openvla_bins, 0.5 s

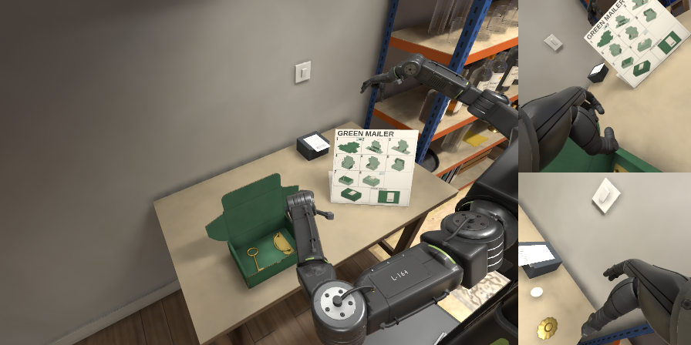R 500 -342 1219, -5 65 76, -72 -55 42, 81, tips 13 -8 104, 20 87 105, 5 88 106, -8 33 55, -18 32 50. L 161 126 921, 10 63 77, -19 77 -61, 15, tips 14 -20 90, 14 -59 92, 5 -36 62, -9 -34 55, -18 -33 50. Base. Camera 1672, -8 -73 -68

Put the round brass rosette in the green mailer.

136 178 174 118 136 121 219 128 132 128 128 123 128 128 123 128 128 129 128 128 129 128 128 128 128 128 128 128 48 128 128 128 128 128 128 128 128 128 128 128 128 128 128 128 128 128 128
